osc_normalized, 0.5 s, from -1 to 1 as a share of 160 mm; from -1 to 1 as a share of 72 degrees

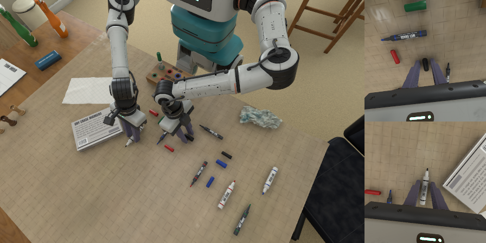R 626 69 886, 25 2 -97, 5 -100 0, 32. L 495 247 886, -1 25 -97, -100 -5 0, 32. Camera 698 436 1598, -31 -31 -90, -61 79 -7

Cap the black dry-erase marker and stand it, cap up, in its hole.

[0.000, 0.000, 0.000, 0.000, 0.000, 0.000, 1.00, 0.000, 0.000, 0.000, 0.000, 0.000, 0.000, 1.00]
